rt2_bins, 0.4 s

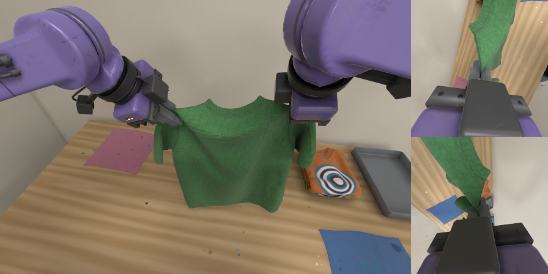R 440 -117 461, 51 -19 -84, 86 0 52, 7. L 438 119 430, 45 -41 -80, -89 -10 -45, 6. Base. Head 8 44. Camera 131 12 681, 71 10 -69, 14 -99 0

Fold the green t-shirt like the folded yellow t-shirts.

0 123 133 125 130 130 134 236 124 136 141 142 122 132 254 128 128 128 128 128
